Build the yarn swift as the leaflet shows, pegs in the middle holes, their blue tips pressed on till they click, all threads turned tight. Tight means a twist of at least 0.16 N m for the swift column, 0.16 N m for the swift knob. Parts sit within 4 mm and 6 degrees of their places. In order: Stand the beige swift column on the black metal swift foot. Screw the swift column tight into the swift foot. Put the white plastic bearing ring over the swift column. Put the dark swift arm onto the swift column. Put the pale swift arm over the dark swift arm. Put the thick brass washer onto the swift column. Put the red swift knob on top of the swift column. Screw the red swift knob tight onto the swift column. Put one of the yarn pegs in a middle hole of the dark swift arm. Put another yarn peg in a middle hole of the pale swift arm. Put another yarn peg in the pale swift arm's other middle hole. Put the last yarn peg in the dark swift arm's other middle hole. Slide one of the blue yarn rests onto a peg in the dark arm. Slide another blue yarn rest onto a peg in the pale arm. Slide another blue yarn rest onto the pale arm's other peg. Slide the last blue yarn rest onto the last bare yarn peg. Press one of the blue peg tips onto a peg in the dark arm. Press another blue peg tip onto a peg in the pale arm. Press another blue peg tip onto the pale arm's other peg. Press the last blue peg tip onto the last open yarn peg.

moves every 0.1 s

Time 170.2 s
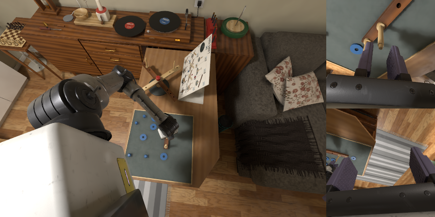C568 R615604222500600500542500409094e588569145 L507696291500600500592500540027e448635346 E566568

L500502501
L500509501
L500518500
L499526500
L499530500
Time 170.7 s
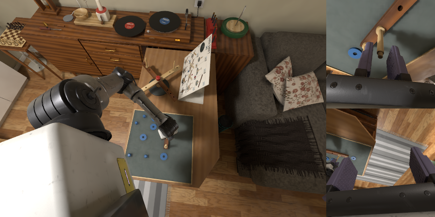C568 R615604222500600500542500409094e588569145 L507703291500600500592500540027e447637344 E566568

L500524501
L500515500
hold
L500502500
hold
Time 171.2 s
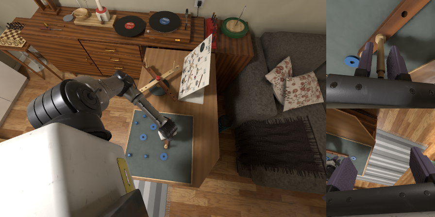C568 R615604222500600500542500409094e588569145 L507711292500600500592500540027e447639342 E566568

L500500500500500500473
hold
hold
hold
hold
hold
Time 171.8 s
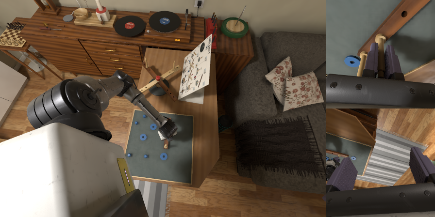C568 R615604222500600500542500409094e588569145 L507711291500600500592500540012e447639342 E566568

hold
hold
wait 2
L500495501
L500489501
L500480501
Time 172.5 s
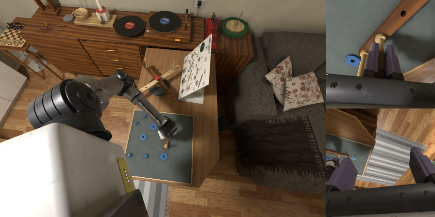C568 R615604222500600500542500409094e588569145 L506709292500600500592500540011e447638343 E566568

L500473501
L496470507e498485515
L491471516
L485477528499499500500
L479483538
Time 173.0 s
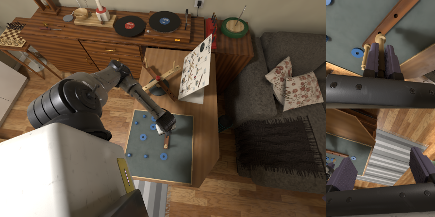C568 R615604222500600500542500409094e588569145 L503694298500600500591500541011e443629351 E566568

L475488545500499500500
L473491549
L472492551500498501500
L472492551
L473492551500499500500
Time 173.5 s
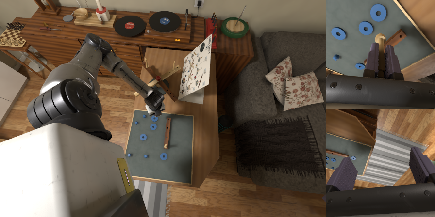C568 R615604222500600500542500409094e588569145 L488689325500600500590501543011e426605363 E566568

L472492551500498500500
L472492551
L472492551501499500500
L472493551501499500500
L472495550500498500500
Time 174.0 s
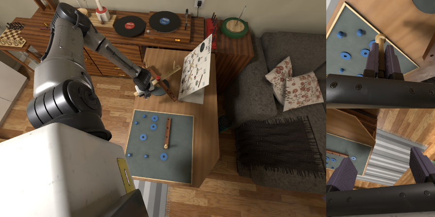C568 R615604222500600500542500409094e588569145 L473685352500600500589500545011e416581366 E566568

L475496546
L479498539
L485499527
L490500517501499500500
L496500508
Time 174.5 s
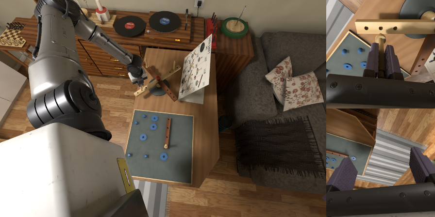C568 R615604222500600500542500409094e588569145 L462683370500600500588500547011e414572366 E566568

hold
L500500500
hold
hold
L500506499499500500500
L501513499
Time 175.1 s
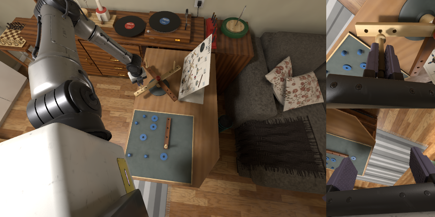C568 R615604222500600500542500409094e588569145 L462684371500600500588500547011e414572366 E566568

L501517499
L500517500
L500515500
L500511500
L500506500
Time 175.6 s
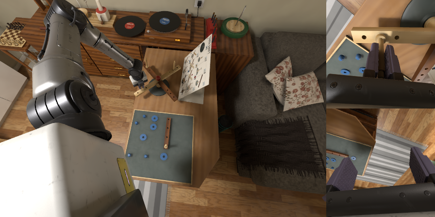C568 R615604222500600500542500409094e588569145 L462693371500600500588500547011e415580366 E566568

hold
hold
hold
L500500500500500500513
hold
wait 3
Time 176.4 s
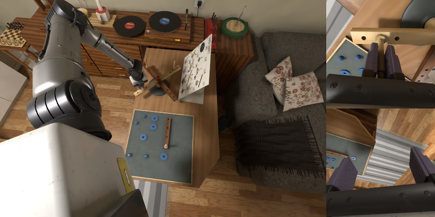C568 R615604222500600500542500409094e588569145 L462693371500600500588500547018e415580366 E566568

hold
hold
hold
L500495500
L500489500
L500480500
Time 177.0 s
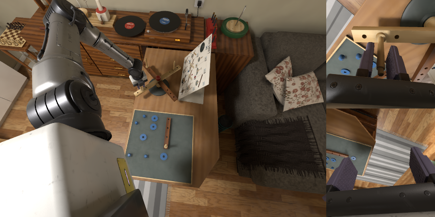C568 R615604222500600500542500409094e588569145 L462691371500600500588500547024e415578366 E566568

L501473498
L503470493
L507472484499501500503
L513480471
L518490461
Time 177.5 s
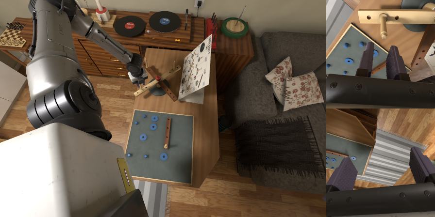C568 R615604222500600500542500409094e588569145 L465677364500600499589500547027e413568366 E566568

L521500452500501500500
L523507447
L524512446500501500500
L524514446500502500500
L523514447e519551495
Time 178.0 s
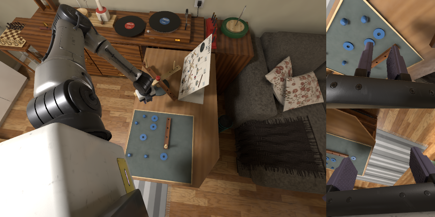C568 R615604222500600500542500409094e588569145 L478680336500600500590500544027e418587366 E566568

L523514447500501500500
L524515447
L524515445500501500500
L524514446500502500500
L524514447
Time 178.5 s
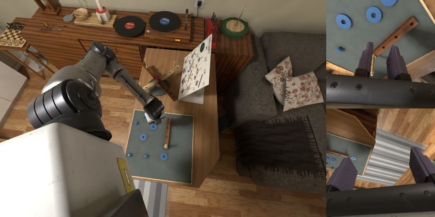C568 R615604222500600500542500409094e588569145 L491688307500600500590500543027e432617358 E566568

L523514447500501500500
L522514447500501500500
L521513452500501500500
L518511460500501500500
L512507472
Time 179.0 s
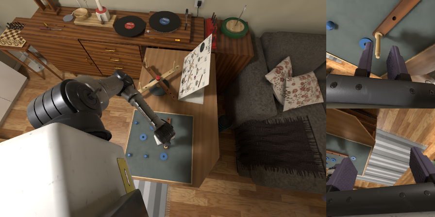C568 R615604222500600500542500409094e588569145 L503695281500600500591500541027e448640341 E566568

L507504483
L503502492
L501501498
hold
hold
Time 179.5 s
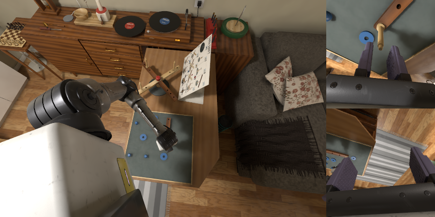C568 R615604222500600500542500409094e588569145 L505697276500600500591500541027e451643337 E566568

L500509500500501500500
L500519500
L500527499
L500529499
L499524500
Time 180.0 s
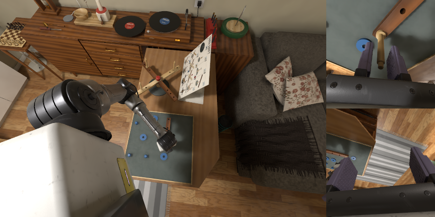C568 R615604222500600500542500409094e588569145 L505709276499600500592501540027e450645334 E566568

L500515501
L500506501
L500501500
hold
L500500500500500500473
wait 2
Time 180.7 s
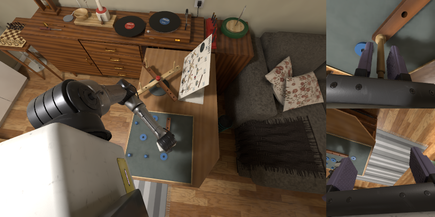C568 R615604222500600500542500409094e588569145 L505711276500600500592500540027e450645333 E566568

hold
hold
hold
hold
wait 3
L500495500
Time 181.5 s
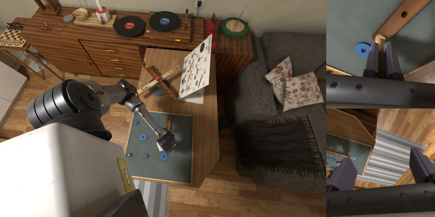C568 R615604222500600500542500409094e588569145 L505711276500600500592500540011e450645333 E566568

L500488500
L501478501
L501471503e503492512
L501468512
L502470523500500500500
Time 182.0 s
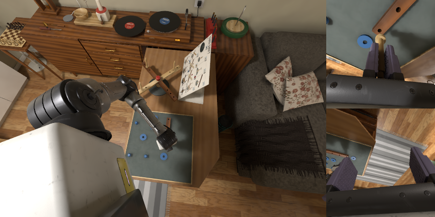C568 R615604222500600500542500409094e588569145 L505699278500600500592500540012e451642338 E566568

L504476538
L505483551500501500500
L505487560
L506489563500501500500
L507491564500501500500
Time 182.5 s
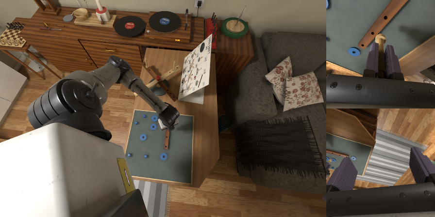C568 R615604222500600500542500409094e588569145 L507689306500600500592500539011e444625354 E566568

L507491564500501500500
L506491565500501500500
L506491565500501500500
L506492565500501500500
L506494564501501500500
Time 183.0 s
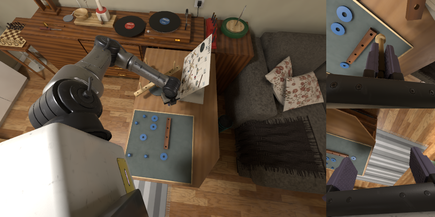C568 R615604222500600500542500409094e588569145 L511685341500600499593501537011e438608364 E566568

L506496557501501500500
L505498548
L503500535500501499500
L502500522
L501500510
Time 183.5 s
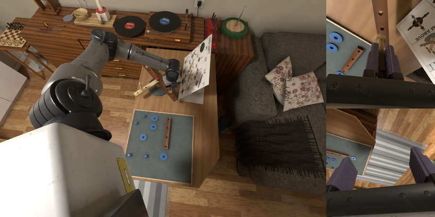C568 R615604222500600500542500409094e588569145 L513684364500600500594500535011e438604366 E566568

hold
hold
hold
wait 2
L500500499
hold
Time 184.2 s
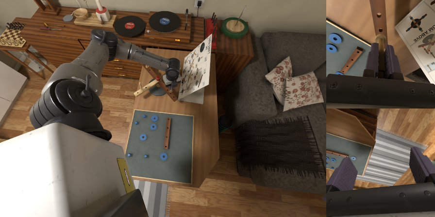C568 R615604222500600500542500409094e588569145 L513684364501600500594500535011e438604366 E566568

hold
hold
L501507500
L501513500
L500517499
L500517500
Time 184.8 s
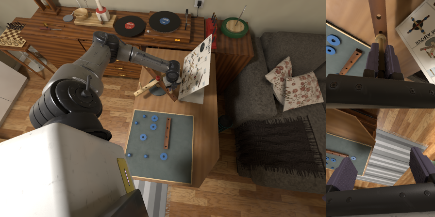C568 R615604222500600500542500409094e588569145 L513688364500600500594500535011e439607365 E566568

L500515500
L500511500
L500506500
hold
hold
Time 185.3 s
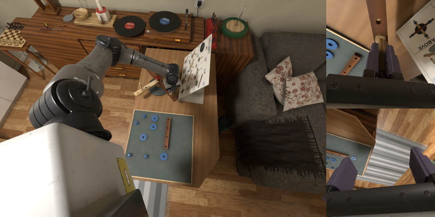C568 R615604222500600500542500409094e588569145 L513693364500600500594500535011e440609364 E566568

L500500500500500501513
hold
hold
hold
hold
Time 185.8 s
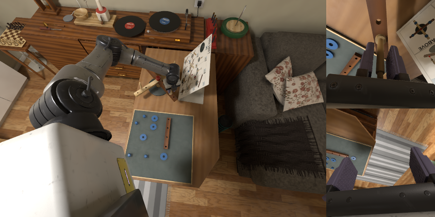C568 R615604222500600500542500409094e588569145 L513693364500600500594500535024e440609364 E566568

hold
hold
hold
L500495500
L500489500
L500479500
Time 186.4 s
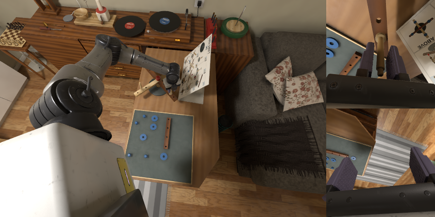C568 R615604222500600500542500409094e588569145 L513691364500600500594500535024e440608364 E566568

L500470499501500500536
L497466496503499501500
L492468491506498502500
L484478480511497505500
L476491471517495507500
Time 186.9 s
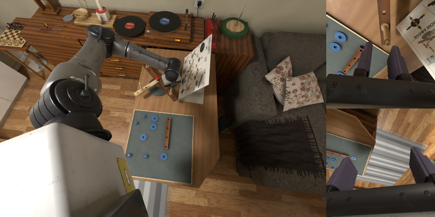C568 R615604222500600500542500409094e588569145 L509675360496599510593500538034e435601367 E566568

L470507464521493509500
L468519461522493511500
L471531463521494511500
L474540467519494510500
L476547470517494509500e518544475
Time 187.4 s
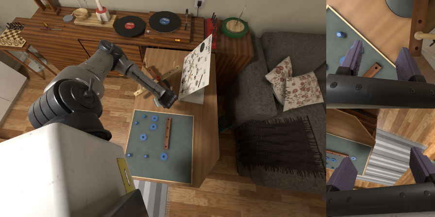C568 R615604222500600500542500409094e588569145 L494687341476586544587500549060e440616360 E566568

L478550472515495509500
L481546475513496508500
L483539478511497507500
L488527485508498505500
L493516491504498503500
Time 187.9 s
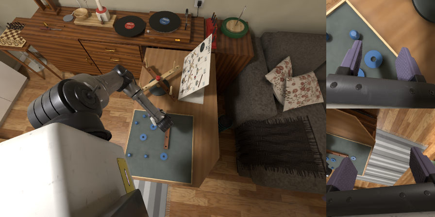C568 R615604222500600500542500409094e588569145 L484709328461570560584500555060e448635345 E566568

L496507497502499502500
hold
L500500500
hold
hold
hold
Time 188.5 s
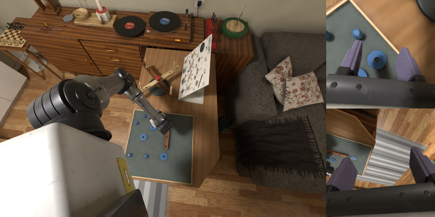C568 R615604222500600500542500409094e588569145 L483711327459568561583500555060e448637344 E566568

L500508500
L500517500
L500524499
L500525500
L500520500
